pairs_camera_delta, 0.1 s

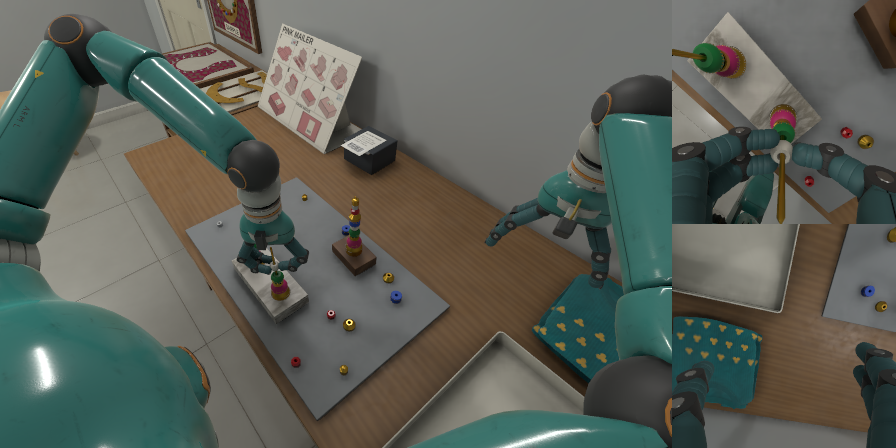R 314 47 536, 1 70 71, -80 -42 42, 126, tips 0 -75 146, 12 74 147, -12 74 147. L -112 84 664, 1 70 71, 99 7 -9, 9, tips 0 14 129, 12 -12 130, -12 -12 130. Base. Camera 642, -2 -71 -71

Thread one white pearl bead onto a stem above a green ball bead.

R: position x=+0 y=+0 z=+0 | L: position x=+0 y=+9 z=+8 rotation rx=+0.0 ry=+0.1 rz=-0.2 grip=-3 thumb thumb_x=+0 thumb_y=-1 thumb_z=-1 index index_x=+0 index_y=+2 index_z=-1 middle middle_x=+0 middle_y=+1 middle_z=-1
